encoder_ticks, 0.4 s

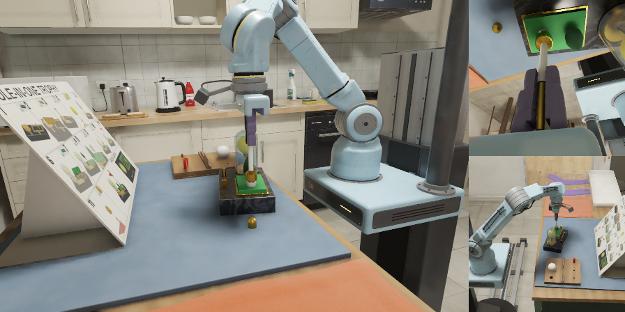R joints 18 37 68 102 -59 79 -133, 484 216 154, 0 1 -100, -15 -99 -1, 8. Torso joints 494. Base. Camera 669 757 279, -26 -93 -27, -96 28 -4
2256,2465,2822,3206,1373,2952,535,8,494,0,0,2048

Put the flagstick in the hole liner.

2224,2426,2752,3206,1438,2920,865,0,494,0,0,2048
